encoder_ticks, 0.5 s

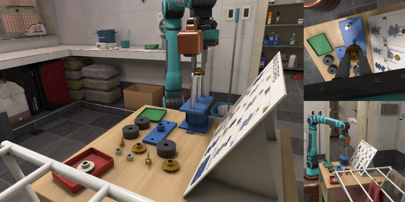R joints -13 -2 96 0 85 32, 625 135 1015, 0 0 -100, 32 95 0, 20. Camera 1333 107 1170, -91 -18 -36, -18 98 -5
1895,2027,3141,2047,3020,2411,20

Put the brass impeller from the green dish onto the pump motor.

1895,2027,3175,2047,2986,2412,0
